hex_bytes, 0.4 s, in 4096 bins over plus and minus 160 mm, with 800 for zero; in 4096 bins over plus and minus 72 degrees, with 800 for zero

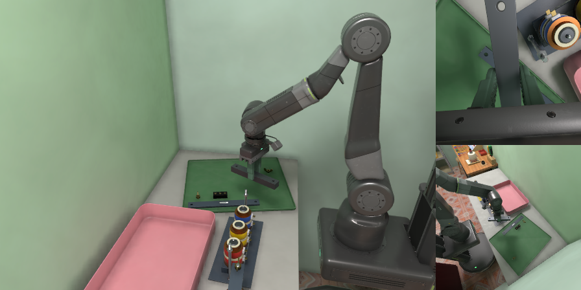R 111 609 910, 0 100 0, -64 1 -76, 28. Base. Camera 795, -1 48 88, 100 3 0

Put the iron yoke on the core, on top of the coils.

973B8474D7FF7FDB1FFCF800800800
